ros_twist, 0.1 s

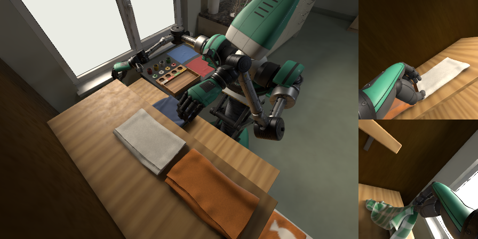R 560 -562 300, 42 -28 -86, 72 -48 50, 0, tips 13 39 125, 22 49 125, 5 50 126, -13 47 122, -28 48 109. L 586 38 514, 42 -18 -89, -89 10 -44, 28, tips 15 -25 124, 21 -68 125, 4 -68 126, -13 -69 121, -27 -71 109. Base. Camera 830 275 949, -39 -44 -81, -69 72 -6

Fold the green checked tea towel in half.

right_twist: {linear: {x: -0.011, y: 0.002, z: 0.046}, angular: {x: -0.04, y: -0.11, z: -0.02}}
right_gripper: {position: 0.000}
right_thumb: {thumb_x: 0.000, thumb_y: 0.000, thumb_z: 0.000}
right_index: {index_x: 0.000, index_y: 0.000, index_z: 0.000}
right_middle: {middle_x: 0.000, middle_y: 0.000, middle_z: 0.000}
right_ring: {ring_x: 0.000, ring_y: 0.000, ring_z: 0.000}
right_little: {little_x: 0.000, little_y: 0.000, little_z: 0.000}
left_twist: {linear: {x: 0.000, y: 0.000, z: 0.000}, angular: {x: 0.00, y: 0.00, z: 0.00}}
left_gripper: {position: 0.028}
left_thumb: {thumb_x: 0.000, thumb_y: 0.000, thumb_z: 0.000}
left_index: {index_x: 0.000, index_y: 0.000, index_z: 0.000}
left_middle: {middle_x: 0.000, middle_y: 0.000, middle_z: 0.000}
left_ring: {ring_x: 0.000, ring_y: 0.000, ring_z: 0.000}
left_little: {little_x: 0.000, little_y: 0.000, little_z: 0.000}
cmd_vel: {linear: {x: 0.000, y: 0.000}, angular: {z: 0.00}}
